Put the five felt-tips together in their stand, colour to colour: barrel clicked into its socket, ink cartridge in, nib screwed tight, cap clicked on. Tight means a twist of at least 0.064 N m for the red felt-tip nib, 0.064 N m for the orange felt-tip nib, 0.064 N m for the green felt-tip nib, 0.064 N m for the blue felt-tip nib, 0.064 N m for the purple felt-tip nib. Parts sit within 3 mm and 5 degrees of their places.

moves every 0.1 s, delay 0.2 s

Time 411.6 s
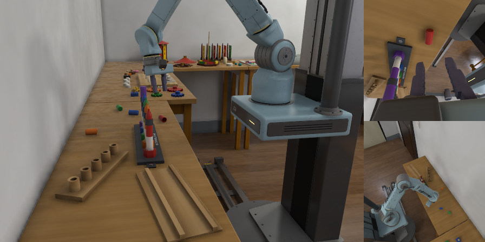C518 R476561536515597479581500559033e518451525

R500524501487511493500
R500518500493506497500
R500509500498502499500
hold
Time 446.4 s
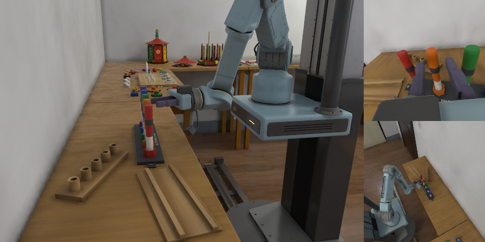C518 R480550464409501458458500591033e548473464

R496455499
R497475499
R499493499
hold
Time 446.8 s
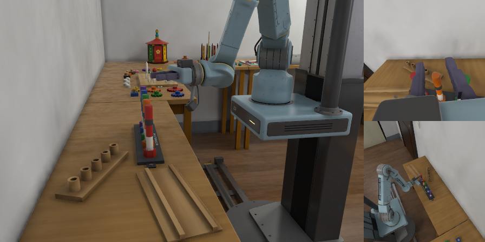C518 R480531464409501459459500591033e555454478

hold
hold
hold
hold
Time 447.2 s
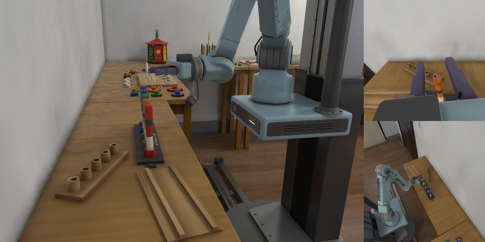C518 R480529464409501458458500591033e556452480

hold
hold
hold
hold
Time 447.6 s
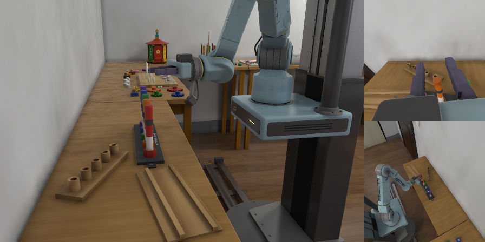C518 R480529464409501459459500591033e556452480

hold
hold
hold
hold
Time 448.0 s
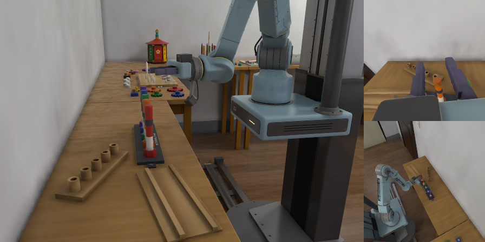C518 R480529464409501459459500591033e556452480

done
